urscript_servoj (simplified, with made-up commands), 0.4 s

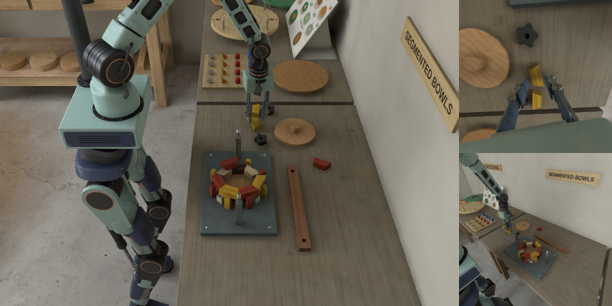R joints -40 47 -19 108 29 30 80, 455 202 51, 0 1 -100, -98 -20 -1, 41. Torso joints 440. Base. Camera 367 -1033 1042, -1 72 -69, 100 0 0
servoj([-0.7027, 0.8133, -0.3280, 1.8830, 0.5020, 0.5202, 1.3973])
rq_move(179)
set_torso([0.440])
set_base([0.000, 0.000, 0.0000])

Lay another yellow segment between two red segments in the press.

servoj([-0.6851, 0.8529, -0.3053, 1.8735, 0.5188, 0.4867, 1.3829])
set_base([0.000, 0.000, -0.0001])
